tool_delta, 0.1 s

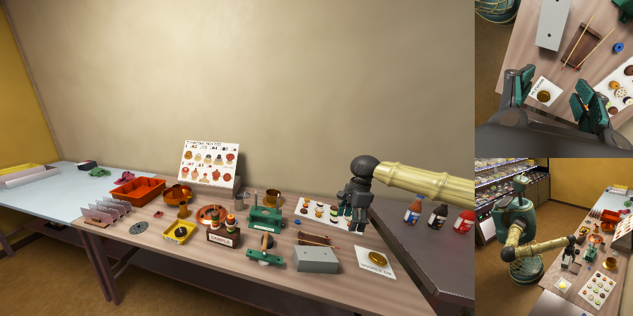R 451 443 520, 0 100 0, 9 0 100, 74. Base. Camera 1452, 0 32 95, 100 0 0

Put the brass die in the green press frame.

R448496506501499498500
